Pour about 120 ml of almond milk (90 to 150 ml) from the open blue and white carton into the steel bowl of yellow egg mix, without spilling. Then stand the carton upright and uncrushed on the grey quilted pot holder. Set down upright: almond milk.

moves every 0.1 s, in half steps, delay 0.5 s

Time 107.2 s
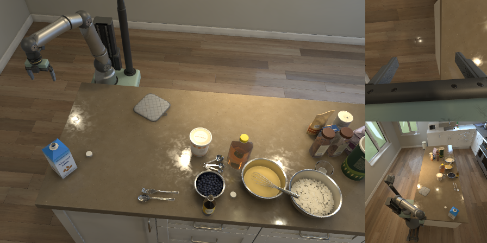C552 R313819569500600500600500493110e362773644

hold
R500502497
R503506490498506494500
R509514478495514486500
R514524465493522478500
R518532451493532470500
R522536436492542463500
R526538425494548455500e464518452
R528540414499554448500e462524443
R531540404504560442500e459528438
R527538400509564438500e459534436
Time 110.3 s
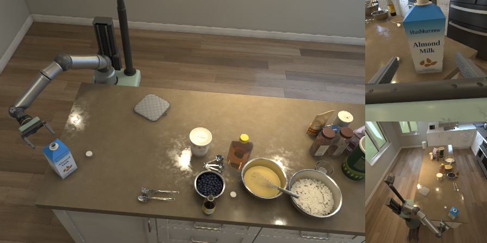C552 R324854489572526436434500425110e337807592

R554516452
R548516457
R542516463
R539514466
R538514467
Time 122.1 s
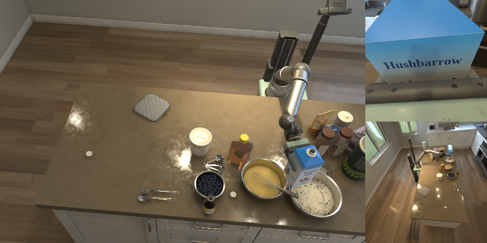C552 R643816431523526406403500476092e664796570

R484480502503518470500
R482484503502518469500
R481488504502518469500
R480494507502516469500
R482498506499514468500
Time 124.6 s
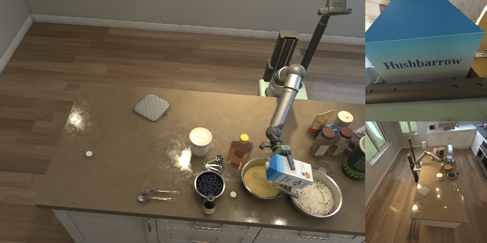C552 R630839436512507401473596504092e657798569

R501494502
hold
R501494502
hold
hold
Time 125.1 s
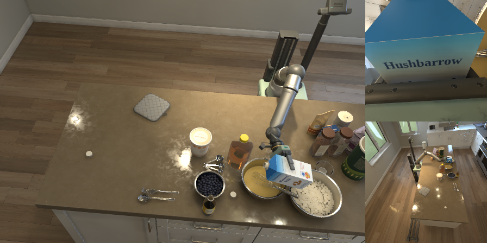C552 R630839436512507401473596504092e657798569

R501496502498500494500
R504498502499500488500
R511500502498500484500
R516500501496500481500
R516500501497500480500
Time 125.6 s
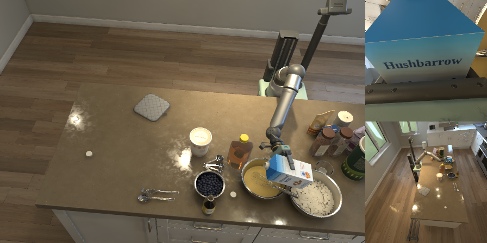C552 R630838436512507401473596504092e657798569

R513500500497500480500
R508498501497500482500
R504498502498500484500
R500496503498498487500
R498496501497498490500
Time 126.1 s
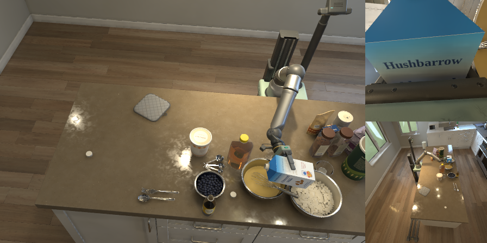C552 R633839436513503401489599502092e657798569

hold
hold
hold
R501496502
hold
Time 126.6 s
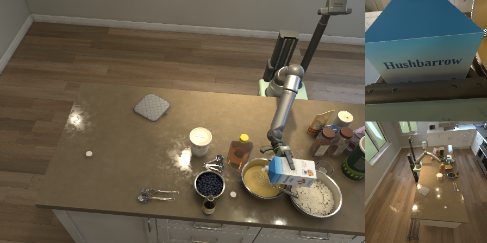C552 R633840436514500401501600500092e656799569

hold
hold
hold
hold
hold
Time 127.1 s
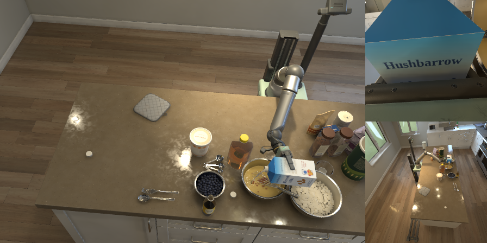C552 R633840436514500401501600500092e656799569

hold
hold
hold
hold
hold
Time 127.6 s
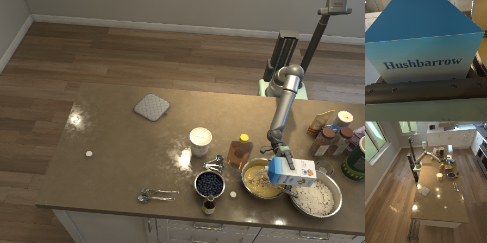C552 R633840436514500401501600500092e656799569

hold
hold
hold
hold
hold
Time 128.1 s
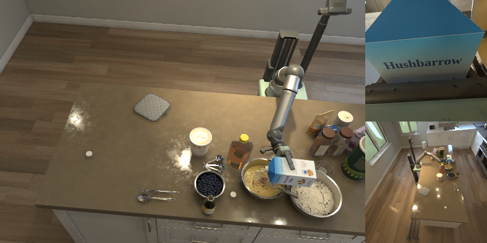C552 R633840436514500401501600500092e656799569

hold
hold
hold
hold
hold
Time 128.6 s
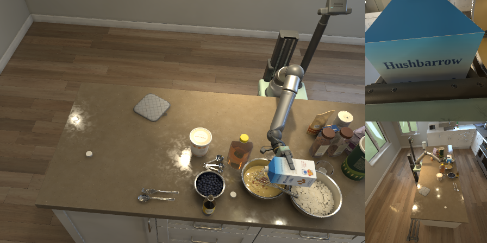C552 R633840436514500401501600500092e656799569

hold
hold
hold
hold
hold
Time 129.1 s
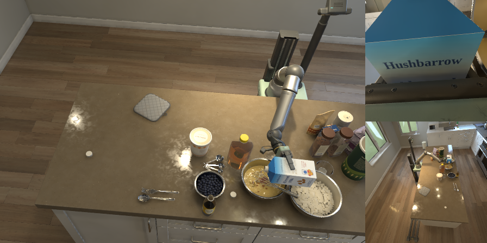C552 R633840436514500401501600500092e656799569

hold
hold
hold
hold
hold
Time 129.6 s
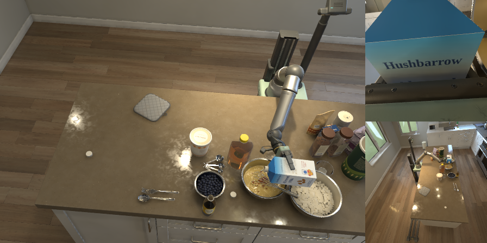C552 R633840436514500401501600500092e656799569

hold
hold
hold
hold
hold
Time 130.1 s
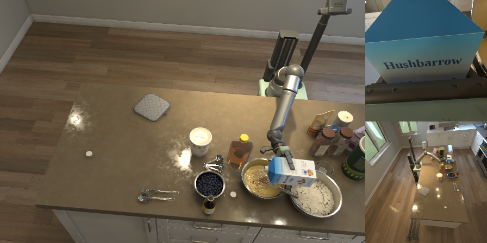C552 R633840436514500401501600500092e656799569

hold
hold
R500496500498502501500
R501496502501502514500
R501494502504500529500
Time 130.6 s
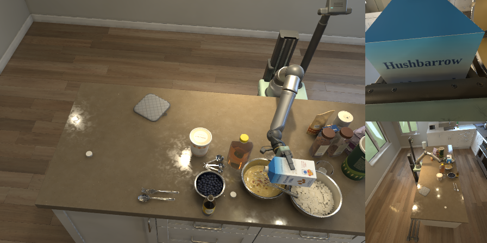C552 R633840436514500401501600500092e656799569

R498488501504498535500e517494502
R498480501504500535500
R497448502502500533500
R490414507502500533500
R480400517502500533500
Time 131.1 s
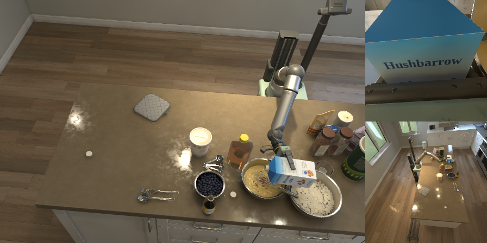C552 R633839436513504401485599502092e657798569

R474402522502500533500
R462408529502500533500
R454414535502502533500
R447422542502502533500
R439430548504504532500
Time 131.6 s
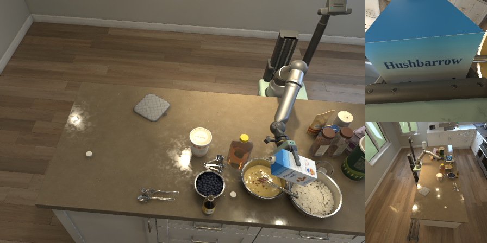C552 R631824437511512401455589506092e660792575

R430440553503506530500
R425446556503506530500
R420458560503508530500e498488524
R418464564503508528500
R420474563505508526500
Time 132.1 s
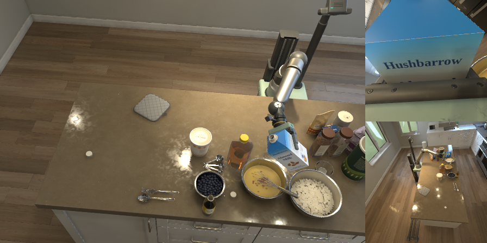C552 R618802448504520402428568511092e660786584

R414478565505510526500
R414486565505510524500
R415490566504510522500
R415496566504512522500
R415502566506512521500
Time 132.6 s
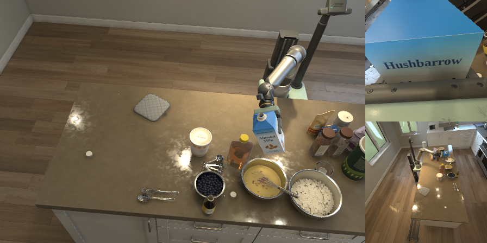C552 R596792465491524403412543519092e658783592

R416506565506510521500
R418508564506510518500
R428508557506510515500
R440508547504508512500
R456506535502506509500
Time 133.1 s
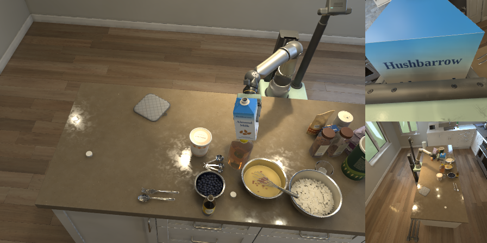C552 R569791484474526407407519531092e654781597

R472504523502504506500
R488500511
hold
hold
hold
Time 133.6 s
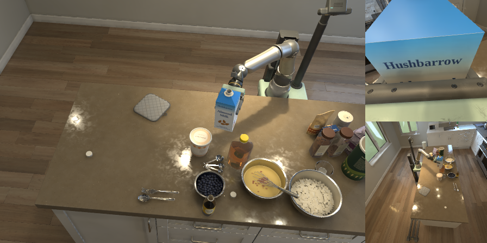C552 R552794497464526410408505539092e650781599

hold
hold
hold
R501498502
hold
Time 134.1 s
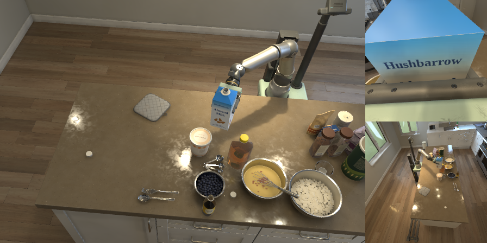C552 R551794498464526411408505539092e649781599

R501496502498500501500
hold
R500498503
R490500510501502502500
R476504521502504506500
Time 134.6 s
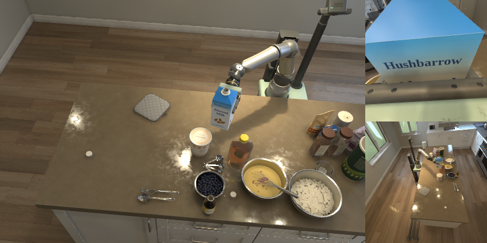C552 R551794498464526411408505539092e649781599

R458508534502506506500
R445514544501508504500
R432520553500510503500
R424524562500510500500
R421526564500510500500
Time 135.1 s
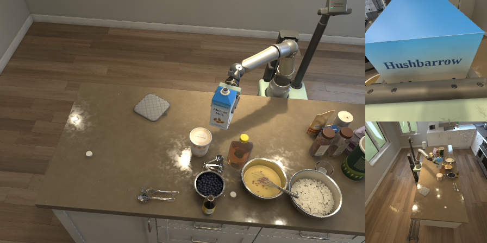C552 R548795501461526412409501541092e649781600

R421528564501510502500e464516489
R421530562500512500500
R423532560500512500500
R424536562500510500500
R426538561500510500500
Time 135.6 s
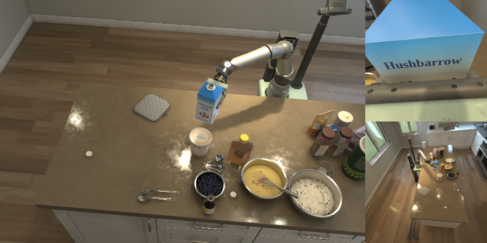C552 R530802515454526415412500548092e641784599

R426538561498510501500
R426538561498510501500
R426540561500510500500
R427544560500510500500
R430546560500510500500
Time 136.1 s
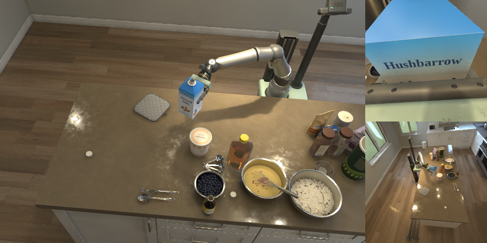C552 R508812532445526421418500557092e629790598

R430546560500510500500
R430548557500508500500
R432550556500508500500e441556512
R432552556498508501500e444560515
R435552554498508501500e443560520
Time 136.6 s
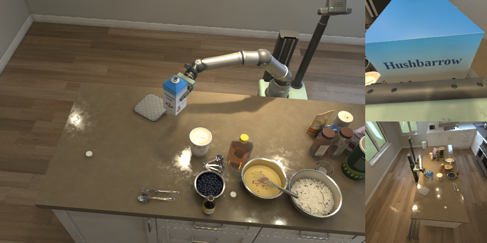C552 R487825548438526426423500564092e613800600

R438554551500506500500
R445550546500504500500
R456542538500504500500
R467534530
R474530522
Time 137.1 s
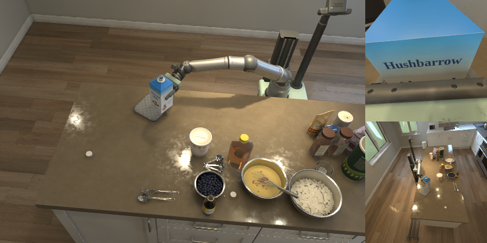C552 R466841565432526431428500570092e597816604

R476532521
R482528516
R490522510
R496510505
hold
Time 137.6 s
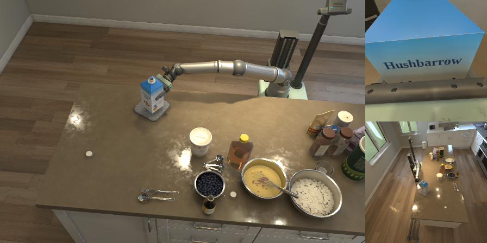C552 R456852573431526432430500571092e587831611

hold
hold
hold
R501500502
R501504502
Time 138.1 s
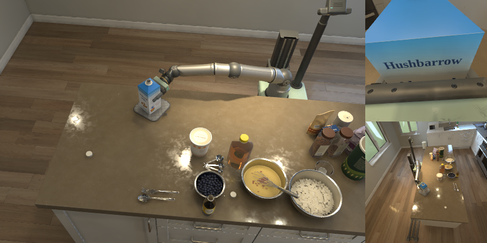C552 R453858576431526432430500571092e584837614

R500506500
R500504500
R501504502
R501506502
R502510499
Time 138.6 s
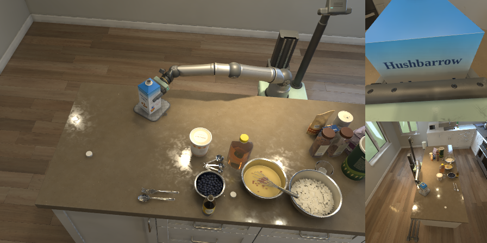C552 R453858576431526432430500571092e584837614

R500498500
hold
hold
hold
hold
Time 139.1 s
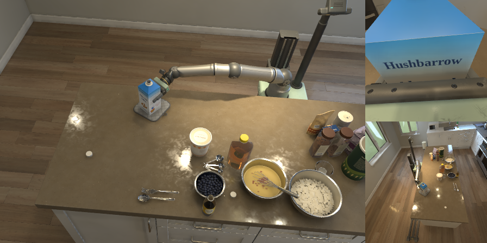C552 R453859576431525432430501571092e584837614

hold
R502500499500500500518
hold
hold
hold
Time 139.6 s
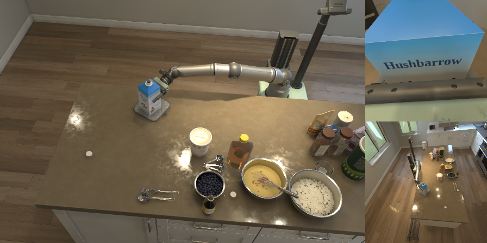C552 R453859576431526432430500571092e584837614

R505500506
R514496515
R528488527
R542482539
R552474549
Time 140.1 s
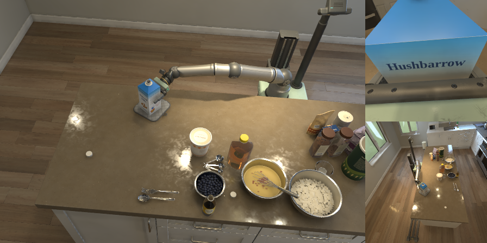C552 R453859576431525432430500571110e584837614

R554468552
R551462552
R545458546
R535462536
R524470525
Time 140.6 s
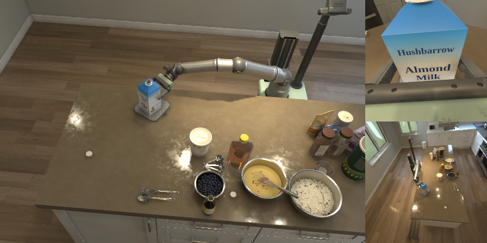C552 R462855584431525432430500572110e590822614

R515480514e513486498
hold
R500500500
hold
R500500500
